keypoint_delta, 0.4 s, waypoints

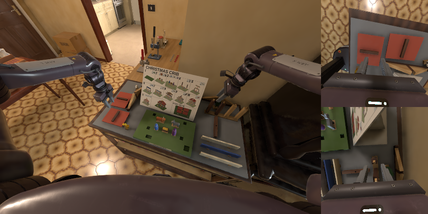R 364 494 453, -24 97 8, 33 0 95, 37. L -322 530 437, 0 100 0, 24 0 97, 36. Base. Head 4 52. Camera 674, 0 79 61, 100 0 0

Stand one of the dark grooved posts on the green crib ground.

R481576507 L500500500 B500500500
